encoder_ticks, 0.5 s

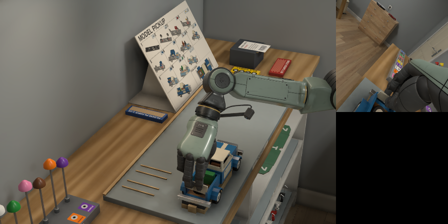R joints -41 12 91 34 -78 -61, 403 441 100, 6 10 -99, -18 98 9, 0, tips 19 47 148, 31 64 150, 8 65 149, -13 52 67. Torso joints 771. Camera -189 1365 937, 51 -70 -50, -81 -59 -2
1586,2186,3086,2436,1158,1357,0,19,47,148,31,64,150,8,65,149,-13,52,67,771

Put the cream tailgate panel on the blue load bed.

1600,2211,3038,2463,1140,1359,0,22,71,139,28,52,145,7,54,144,-13,52,67,771
